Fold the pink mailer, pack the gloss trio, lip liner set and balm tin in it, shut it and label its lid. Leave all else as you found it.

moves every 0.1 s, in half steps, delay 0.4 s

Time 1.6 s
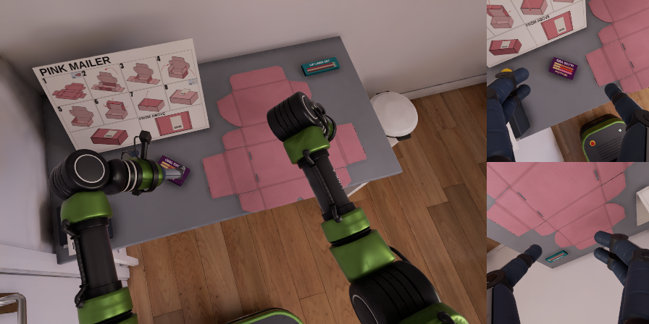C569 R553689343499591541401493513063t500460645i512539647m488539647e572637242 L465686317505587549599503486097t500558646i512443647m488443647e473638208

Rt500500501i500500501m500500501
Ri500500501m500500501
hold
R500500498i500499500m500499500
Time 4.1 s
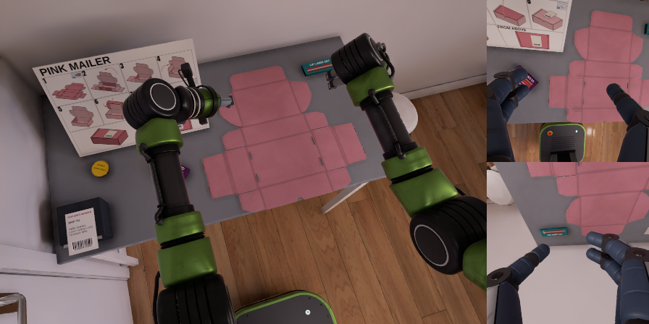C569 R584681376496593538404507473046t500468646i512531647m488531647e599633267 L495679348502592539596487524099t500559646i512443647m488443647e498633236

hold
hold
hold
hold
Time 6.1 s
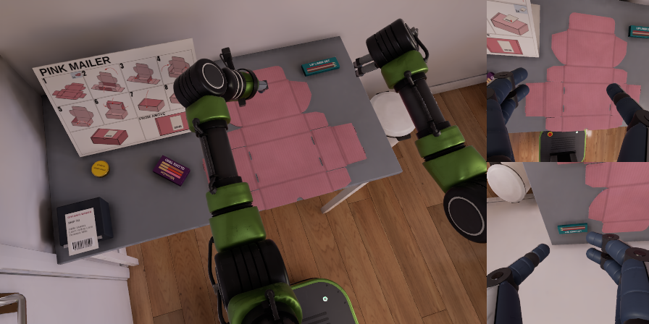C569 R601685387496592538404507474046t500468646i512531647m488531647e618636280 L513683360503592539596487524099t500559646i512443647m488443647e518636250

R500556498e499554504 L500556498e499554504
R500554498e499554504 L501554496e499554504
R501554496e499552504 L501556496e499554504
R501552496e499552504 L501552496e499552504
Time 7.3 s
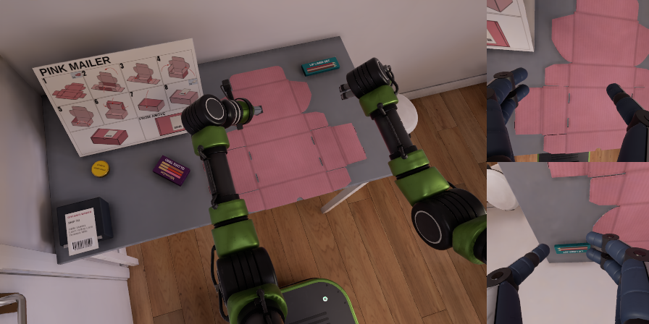C569 R601714387496592538404507474046t500468646i512531647m488531647e618664280 L512713360503592539596487524099t500559646i512443647m488443647e518664250

R500550498e499550504 L500550498e499550504
R500552498e499550504 L500552498e499550504
R500552498e499550504 L500552498e499550504
R500552498e499550504 L500552498e499550504
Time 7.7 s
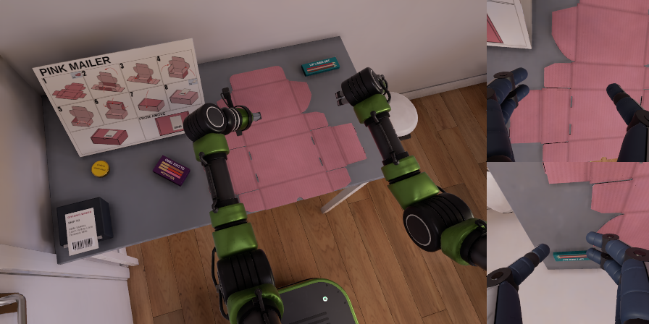C569 R601723387496592538404507474046t500468646i512531647m488531647e618672280 L512721360503592540596487524099t500559646i512443647m488443647e518673250

R500550498e499550504 L500550498e499552504
R500546498e499552504 L500546498e499552504
R500536498e499550504 L500538498e499550504
R500526498e499536504 L500526498e499536504
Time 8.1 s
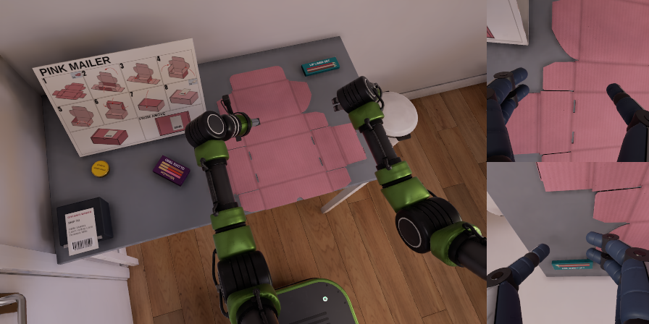C569 R601732387496592538404507474046t500468646i512531647m488531647e618681280 L512730360503592540596487524099t500559646i512443647m488443647e518681250

hold
hold
R503500497
hold
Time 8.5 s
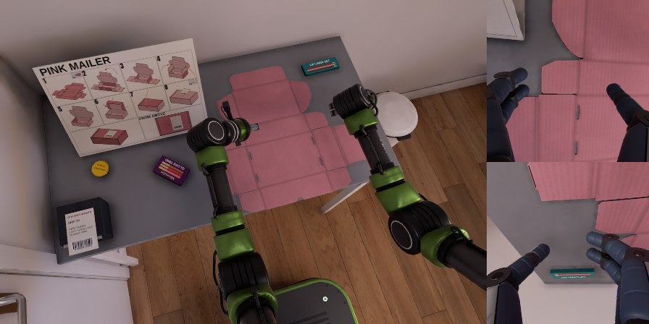C569 R601739387496592538404507474046t500468646i512531647m488531647e618690280 L512738360503592540596487524099t500559646i512443647m488443647e518690250

hold
R500500498
hold
R501512496 L505512497
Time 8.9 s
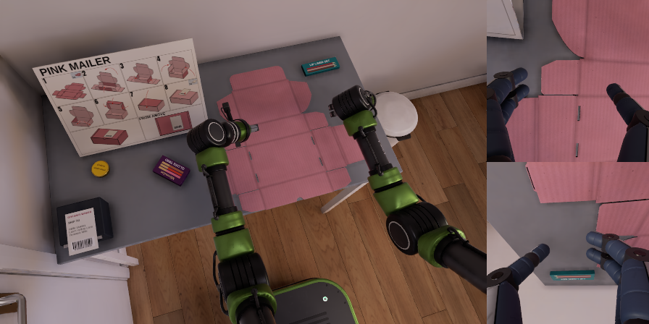C569 R601740387496592538404507474046t500468646i512531647m488531647e618693280 L512739360503592540596487524099t500559646i512443647m488443647e518693250

R505536497 L511536498
R505552495 L513552497
R505552497 L511552498500502500500
R503540497 L507542497
R503532497 L504534499
R501522496 L503524497
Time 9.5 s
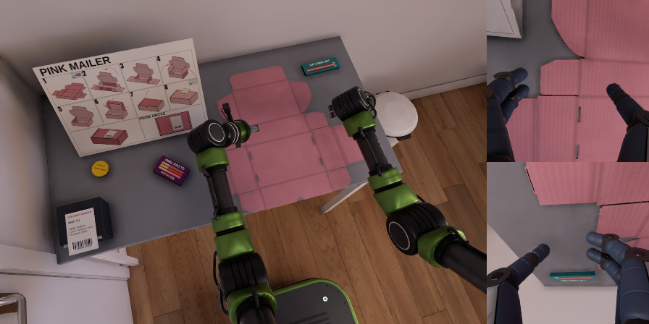C569 R601742386496593538404507474046t500468646i512531647m488531647e618693280 L513740360503592539596487524099t500559646i512443647m488443647e518693250

R501516496 L501514496
hold
Ri500501501
Ri500502501 Lm500499501
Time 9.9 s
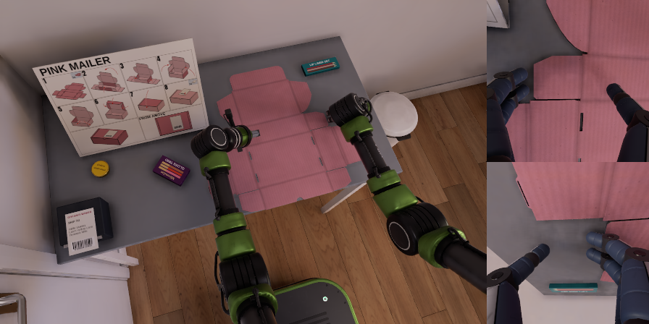C569 R602750386496592538404507474046t500468646i512531647m488531647e619693280 L514748360503592539596487523099t500559646i512443647m488442647e518693250

Lm500498501
R503512495i500503502 L503510497
R499508487 L510508492
R495504474498502498500 L518504483
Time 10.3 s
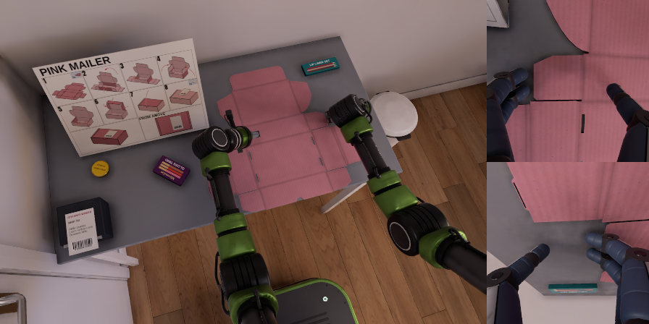C569 R601750386495592538404506474045t500468646i512529645m488531647e618693280 L514749360502592540597488523099t500559646i512443647m488443646e519693251

R494504450i500504503 L519504459
R497504428 L512504433
R499504408i500506503 L507504409
R500504396i500507502 L501504398m500502501
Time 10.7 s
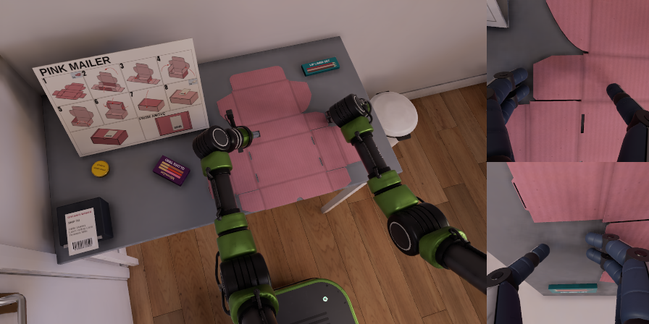C569 R601750386495592538404506474045t500468646i512529645m488531647e619693280 L514749360501592539597489523099t500559646i512443647m488442646e519693251

R500506394 L500504394
R499508398i500506501 L501504398
R500508412 L500504412m500502500
R501508431i500505500 L500506433
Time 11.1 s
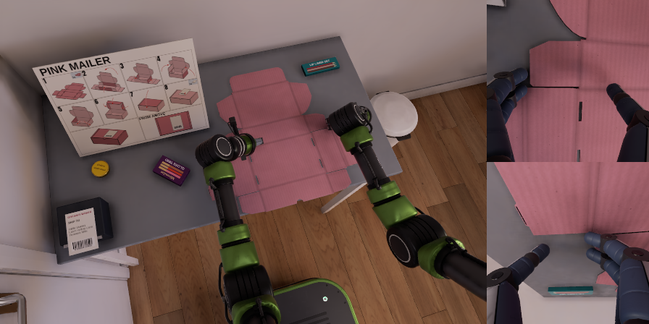C569 R601750377496592538403506475045t500468646i512529647m488531647e620699272 L517749352502592540597488522100t500559646i512443647m488440647e521699242

R501506457i500505500 L501506459m500502500
L501504478
hold
hold
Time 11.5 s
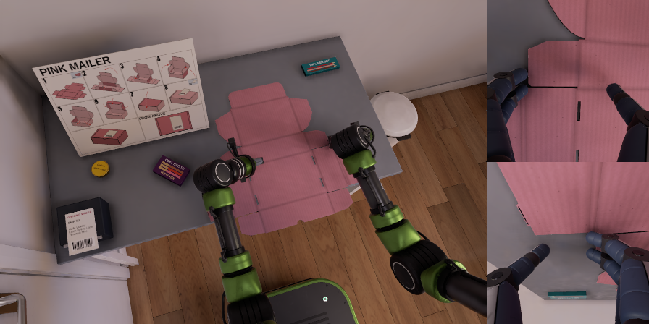C569 R601750361496592538403506475046t500468646i512531647m488531647e624706258 L517749336502592540597488522100t500559646i512443647m488441647e524707227

L501504496
hold
R500496498t500492500i500513500m500508500 L511492494497492497500
R499478506t500487500i500520500m500513500 L531472490491480494500
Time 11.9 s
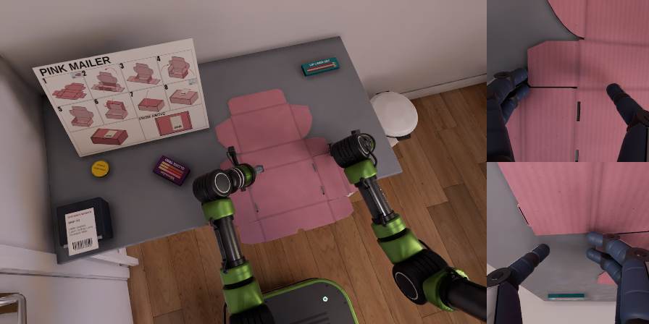C569 R601750357496592538403506475047t500468646i512532647m488531647e625708254 L517749331502592540597488522099t500559646i512443647m488442647e525708223

R495460515498492508500i500522500 L561458484483464492500
R493448525497480524500i500520499 L592456473475448491500
R493450531493468541500i500502500 L617470462470436489500t500496500i500503500m500499500
R492456535490456555500i500493500 L629486454468432489500
R490464539491450563500i500491500 L631502452466432487500t500499500i500501500m500500499
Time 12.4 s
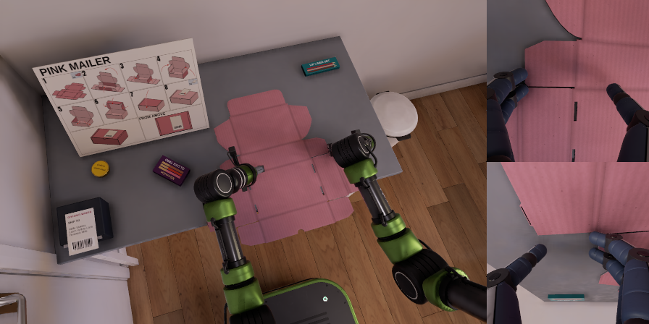C569 R601749357496593538403506475058t500462646i512537647m488537647e625708255 L518748330502593538596488526101t500559646i512443647m488440646e525709223

R485470540490446567500i500494500 L625514453466432487500t500494501i500506501m500508501
R481478541491446570500 L609526460470438487500t500499500i500501500m500503500
R479484541489446571500 L587536465475448491500t500495500i500505500m500504501
R478492536489446571500 L560540476483464494500t500487499i500511500m500510500
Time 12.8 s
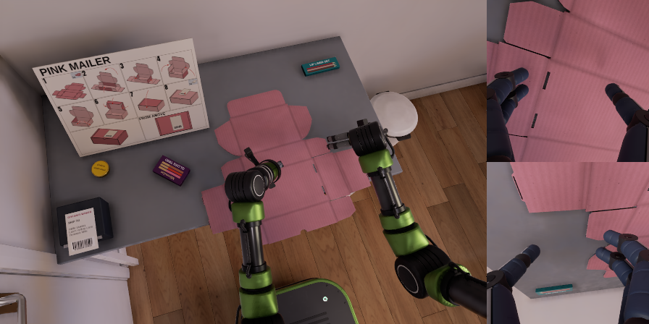C569 R599742361475591532408488462075t500455646i512550647m488544647e627707258 L534743325497597523582490556097t500557646i512444647m488441647e531710219

R476498534489448571500 L534540485491480496500t500502500i500499500m500501500
R476504528490450567500 L514532491500492498500
R477510522491454563500 L503518495512498503500t500508500
R479514514493462554500 L500506492517500506500t500503499i500496500
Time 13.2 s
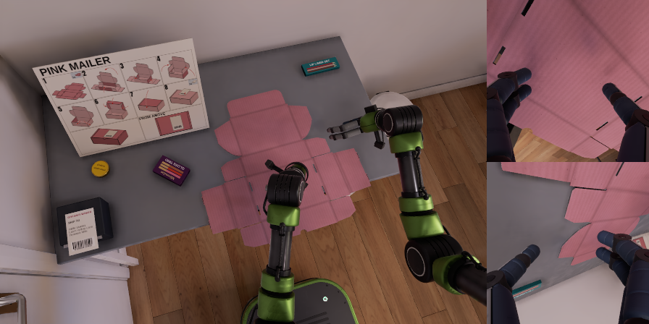C569 R595738368435575512435454439072t500455646i512544647m488544647e633704266 L553746318498600504556497582090t500554646i512447647m488445647e536710217

R478518508495470544500 L500506490523500507500m500498500
R481516502496480530500 L500506490523500505500t500501499i500496500
L500506490525500505500m500498500
R481506494 L498506489522500505500m500498500
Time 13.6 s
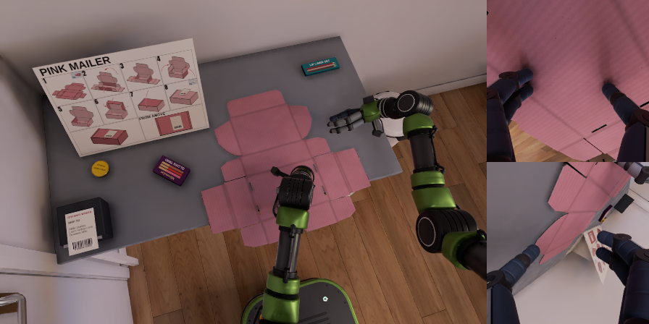C569 R590738372412546485477432430072t500455646i512544647m488544647e638695282 L557751317499600502549499587089t500554646i512449647m488448647e537711216

R462506486 Lt500501500i500496500
R439508479 L497508493m500498500
R425508476
R435502480 L497510497498502498500
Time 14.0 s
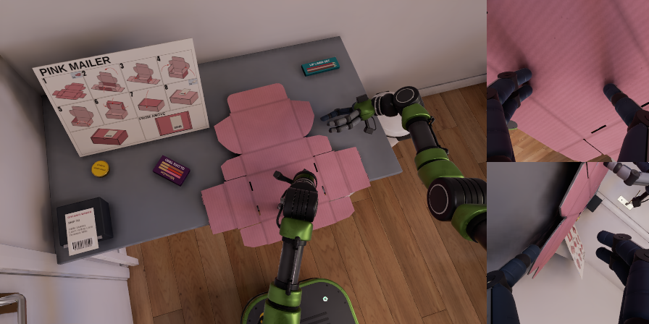C569 R587740373408526471501428431072t500455646i512544647m488544647e640682296 L557750316495599514549491587090t500555645i512447647m488447647e537712209

R458496485502498500500 L496514499491502496500
R481488494 L496516501483500492500i500496499
R497484497 L496516501479500491500i500495500
R500482500500498502500 L496516501475500491500
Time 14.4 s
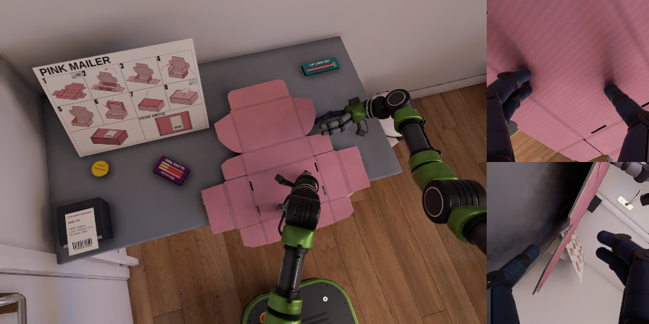C569 R580742371408526471502428431072t500455646i512544647m488544647e636684294 L557750316493598519549486586091t500556645i512447647m488447646e536713206

R500480500 L496516501473500490500m500498500
R502462498503492505500 L496514499475500493500t500499501i500498500
R509432498510480510500 L497514497483500494500
R514406491515468517500 L497512495
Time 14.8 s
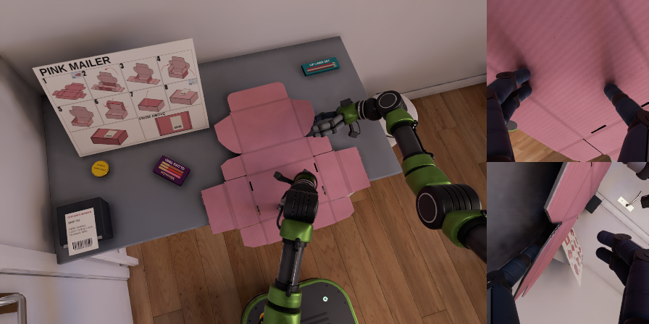C569 R575741369408526470502429430072t500455646i512544647m488544647e634686292 L557750316496599512549492587093t500556645i512445646m488446646e537712210

R520390482516462522500t500503500 Li500499500m500501500
R524390466514460521500
R527396453514462521500t500504500
R529406439512464521500 Li500500501
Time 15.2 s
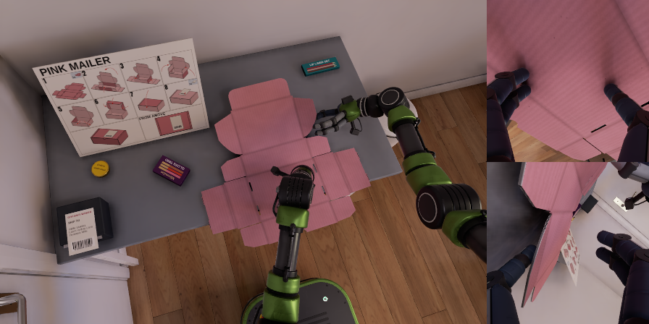C569 R575736369409524467507429430074t500453646i512544647m488544647e634685292 L557751317500600500549500587093t500556645i512444646m488445646e537710217

R532418425510468519500t500505500
R531436421508476512500
R524458425508486502500 Li500501500
R510484461502496498500
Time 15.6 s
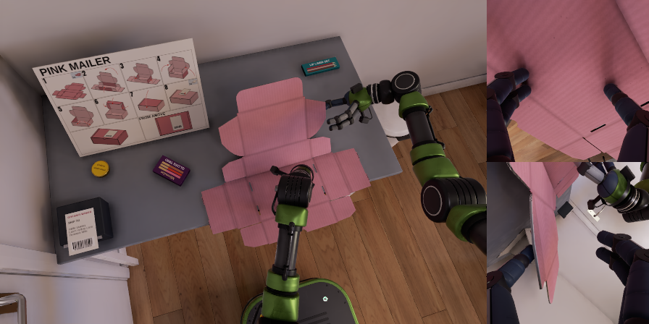C569 R579718365415518450529437428074t500453646i512544647m488544647e636683295 L557751317501600499549500587093t500556646i512444646m488445646e537710217

R493510515498502500500 Lt500498500
R477534559492510500500
R469556577491518496500
R466574572488526487500 Li500501501
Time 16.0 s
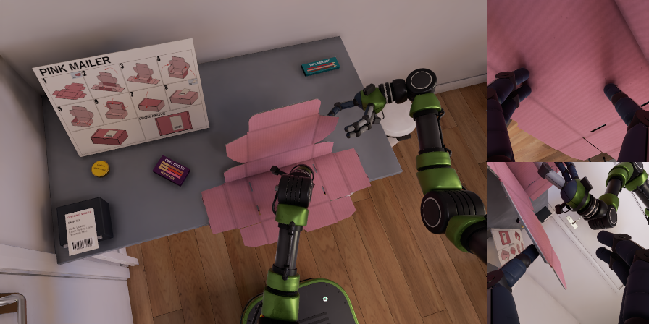C569 R584707353422515440544444429072t500455645i512544647m488544647e638690288 L557751317501600499549501587093t500556646i512445647m488445646e537710218

R467586560490532481500t500501500 Li500502501
R470596547489536477500 L491498496501510504500t500498501
R472604533487540477500t500500499 L480474498508524510500i500503501
R479590522488534479500t500499500 L460454506520550521500t500497501
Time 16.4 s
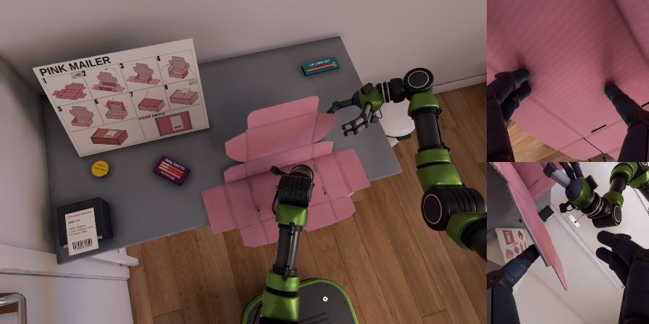C569 R582711359420514442541442429071t500457645i512544647m488544647e637686292 L557751317501600499549501587093t500556645i512445646m488445646e537710218

R486560509 L435444515532578531500t500499500i500501500
L435456517534580532500t500501500i500499500
Rt500499500 L454474513524556523500
L478488506512526511500
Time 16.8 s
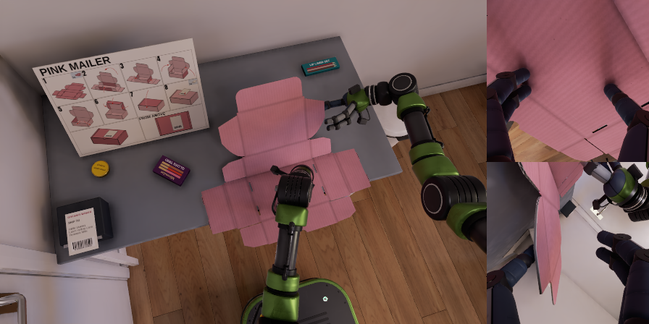C569 R577725368412519456521434428070t500457645i512544647m488544647e635682296 L556751317499600500553501585092t500555646i512446647m488445646e537710217

hold
R500498498500502500500
hold
R501498496
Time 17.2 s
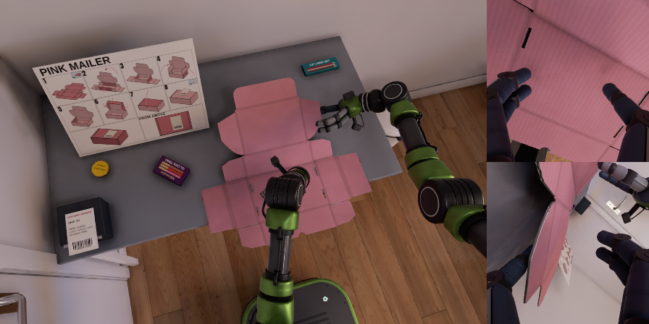C569 R575733370410523464511430429072t500455645i512544647m488544647e634683294 L547743320487597519581500558091t500554646i512446647m488445646e535711215

hold
hold
hold
L500500498
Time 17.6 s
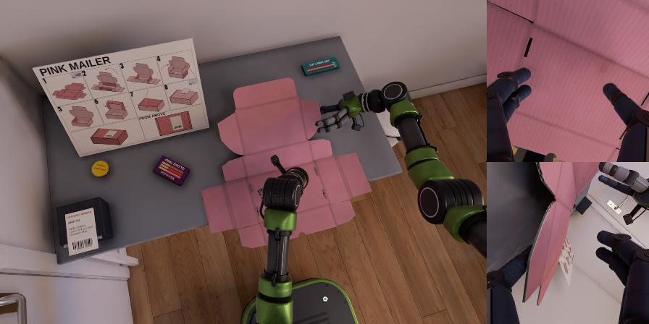C569 R575733370410523464510430429072t500455645i512544647m488544647e634684294 L546743320486597521583500556091t500555646i512446647m488445646e535711215

L500502500
hold
hold
L498498498
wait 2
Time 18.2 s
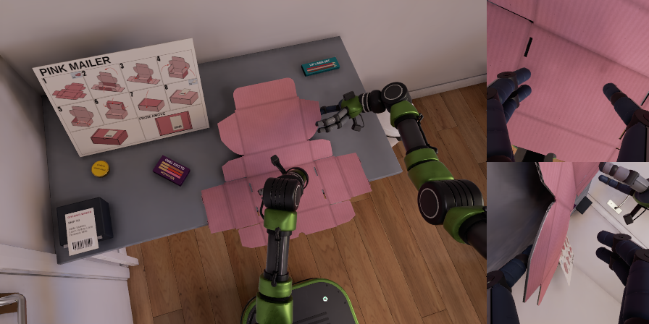C569 R575733370409523465510430429072t500455645i512544647m488544647e635684294 L546743320486597521583500556091t500555646i512446647m488445646e535711215

L476508505514530513500t500497499i500503499m500505500
L458518514524556523500t500491499i500510499m500506500
L453532517526558524500t500496500m500506501
R503498497 L464540517519540516500t500495500i500505500m500506500
R525502499503502497500 L481544510t500499500m500501500
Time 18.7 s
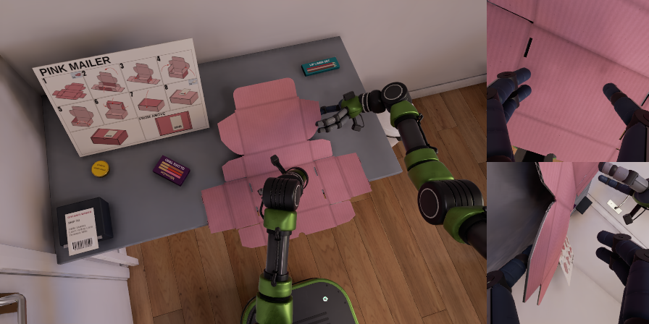C569 R575733370409523465510430429072t500455645i512544647m488544647e635684294 L546743320486597521583500555091t500554646i512446647m488446646e535711215

R549508500506506493500 L491542504503508503500t500492500i500505500m500505500
R567516492514514484500 L498528500t500498500i500501500m500503500
R574522479521524478500 Lt500492500i500506500m500507500
R571530464527532469500t500505500i500495500m500495500 Lt500499500i500499500m500504500
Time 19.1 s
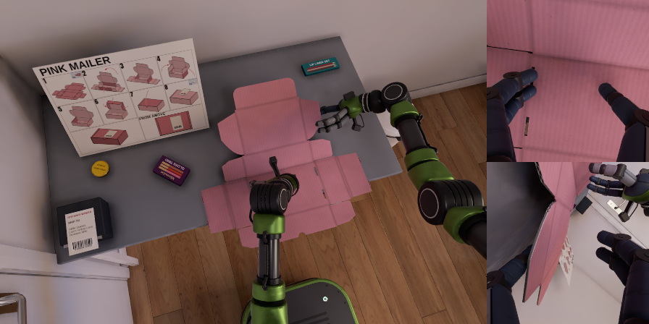C569 R576733370409523465510430429072t500455645i512544647m488544647e635684294 L539748323483591537595505530077t500548645i512455646m488453647e534712212

R564534450532538464500 Lm500505501
R547538443533538462500t500505500i500495500m500495500 Lt500499501m500506501
R522536443529534467500t500502500i500499500m500499500 Lm500507501
R503530456522526476500t500510499i500492499m500492499
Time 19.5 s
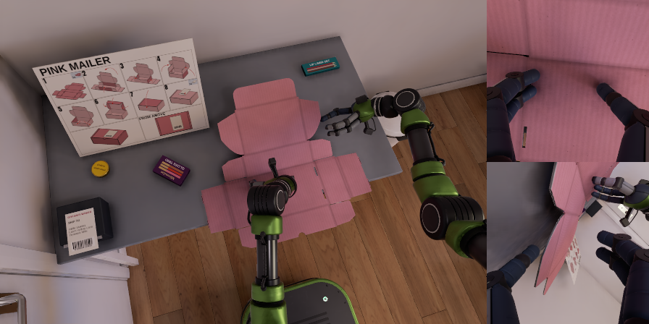C569 R586736369409534475498436423072t500455645i512544647m488544647e638691286 L539750324484590540596505529073t500546645i512458646m488452646e534712212

R495518474t500503500i500498500m500498500 Lt500498501m500507501
R496508489506506493500t500511499i500491499m500491499 Lm500508501
Rt500497500i500501500m500502500 Lt500497501
Lm500509501
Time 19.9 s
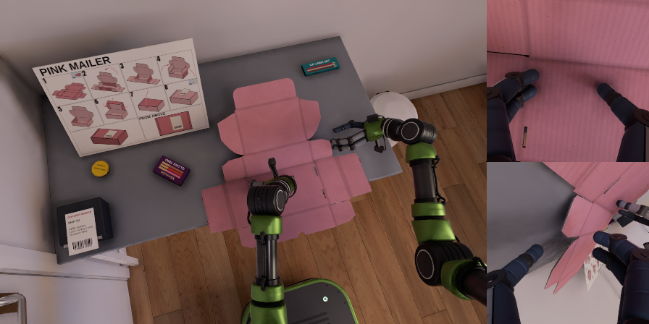C569 R594743361416554501470454417062t500460645i512539647m488539647e639706262 L539750324484590540596505529074t500546645i512457646m488453646e533712212

Rt500494501 Lt500497500i500501500m500505501
Lt500494499i500504500m500506500
Lt500490499i500507500m500509500
Lt500489499m500510500
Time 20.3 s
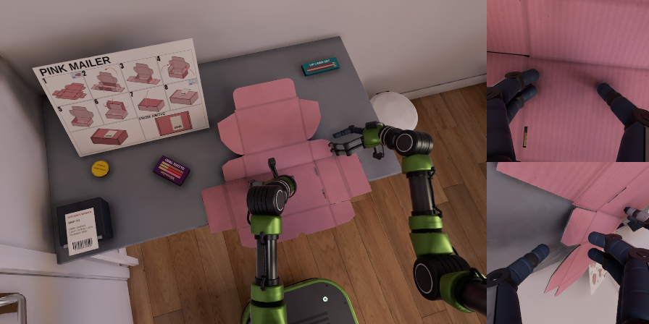C569 R593745359418557507464458417051t500466645i512534646m488534646e638709254 L539750324484590540596505528074t500546646i512457646m488453646e533712212

R498498502 Lt500492500i500502500m500509500
Lt500496501i500499500m500508501
Lt500499501i500497500m500507501
Lt500500501i500496500m500506501
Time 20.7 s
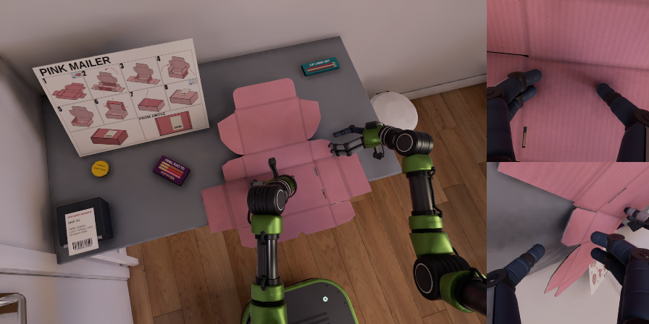C569 R594745359418557506464458417058t500462646i512536646m488537646e638709254 L539750324483590539596505529070t500544645i512461646m488452646e534712212

Lt500501501m500505501
hold
R496500499 Lt500502500i500498500
R479506491
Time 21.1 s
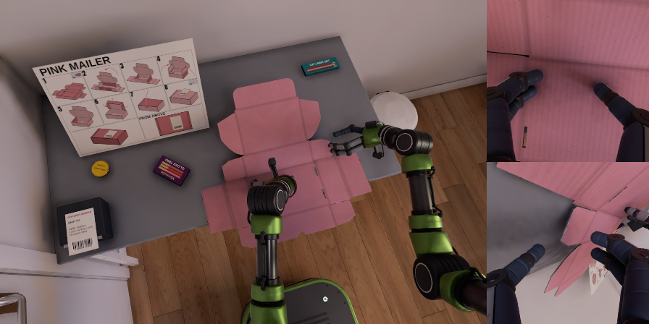C569 R593745359418558506464458417058t500462646i512536646m488537646e638709255 L539750324483590539596505528068t500542645i512461646m488453646e534712212

R459510481500502500500 Lm500504500
R440516473 Lm500503501
R437512470
R456490468489494502500 Lt500502501i500499500
R483462464478484506500
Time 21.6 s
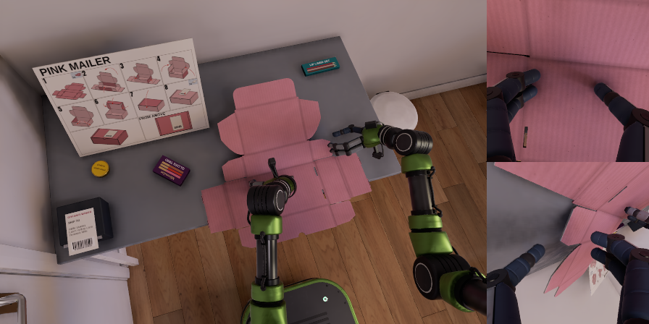C569 R593745359418558506464458417058t500462646i512536646m488537646e638709255 L539750324483590539596505528069t500543645i512458646m488453646e533712212

R498440461468476507500
R496434454464472507500
R476442450468474505500
R454456447475478503500
